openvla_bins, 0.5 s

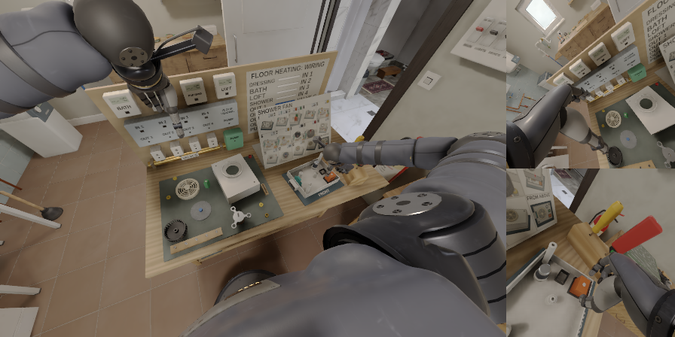R 372 15 784, 1 61 80, 89 -37 27, 28, tips 15 17 124, 15 76 125, 6 44 70, -10 41 61, -22 40 55. L -192 -122 413, 0 61 79, 45 71 -54, 96, tips 15 12 123, 21 -106 124, 4 -106 125, -13 -107 122, -28 -104 102. Base. Head -27 53. Camera 714, 0 -61 -79

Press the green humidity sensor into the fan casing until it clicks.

90 116 109 127 102 95 54 128 132 128 127 125 128 128 128 129 128 127 132 129 127 130 128 128 128 128 128 128 255 128 128 128 128 128 128 128 128 128 128 128 128 128 128 128 128 128 128 128 128
